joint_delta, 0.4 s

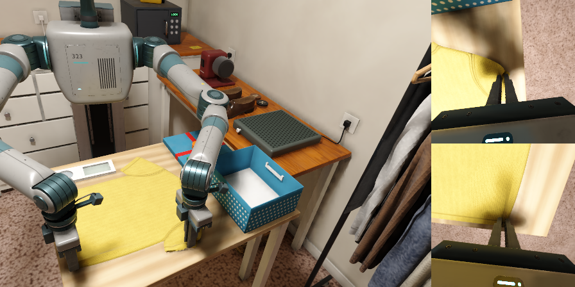R joints 84 16 -91 58 -94 84 -58, 762 -128 14, 0 0 -100, 98 17 0, 10. L joints 83 20 -88 53 84 -85 -46, 785 194 14, 1 0 -100, 98 18 1, 9. Torso joints 621. Base. Camera 1313 -32 765, -74 37 -56, 37 92 12

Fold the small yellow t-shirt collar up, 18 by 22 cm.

R498508498520498498507497 L497504498513499496509497 B500500500
